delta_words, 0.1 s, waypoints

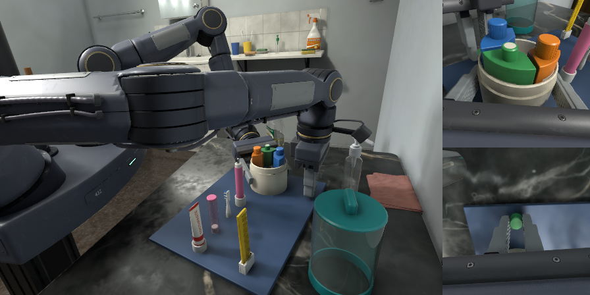R 174 334 496, 0 100 0, -51 0 -86, 17. L 91 323 550, 25 26 -93, -97 0 -26, 89. Base. Camera 365, -3 41 91, 100 8 0

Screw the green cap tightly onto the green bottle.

R left 1 up 45 away 1 tipaway 0 close 8 L right 0 tipnear 1 ccw 1 close 8 B500500500
